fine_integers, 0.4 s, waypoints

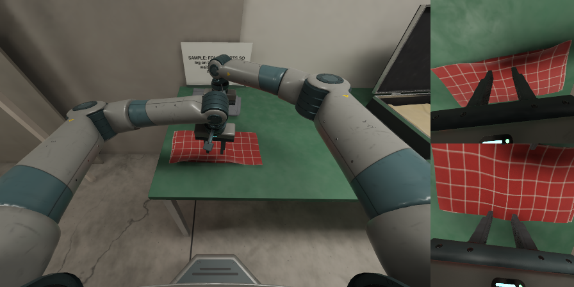R 710 -17 68, -6 1 -100, 7 100 0, 45. L 552 2 68, 23 0 -97, 7 100 2, 45. Base. Head 0 49. Camera 135 1 588, 66 0 -75, 0 -100 0
70985,-1681,6776,-1076,-30765,-61,4483,55199,203,6833,1068,29094,179,4531,0,0,0,3,8492

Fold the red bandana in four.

71019,-671,6027,-269,-30684,-29,4483,55379,-514,6076,311,29156,34,4531,-3,9,0,-4,8489
